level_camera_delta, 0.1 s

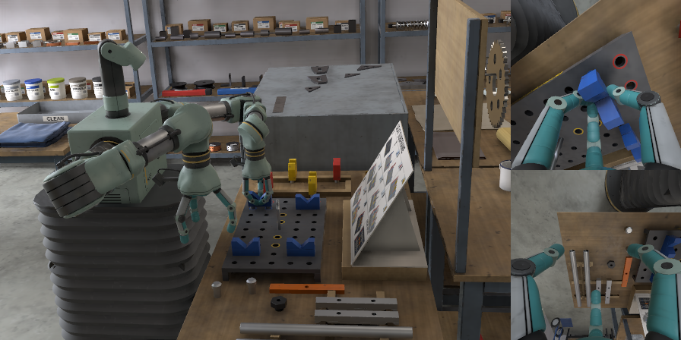R -155 606 1266, 0 100 0, 61 0 79, 104, tips 0 -60 146, 52 30 147, -52 30 147. L -40 796 1826, 1 100 4, 14 -5 99, 15, tips 0 26 146, 5 -9 143, -6 -9 142. Base. Camera 867, -2 35 94, 100 7 0

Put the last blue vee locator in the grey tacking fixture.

R500500500500500500501t500500500i500500500m500500500 L500506500500500500485t500472486i479518481m520516483 B500500500
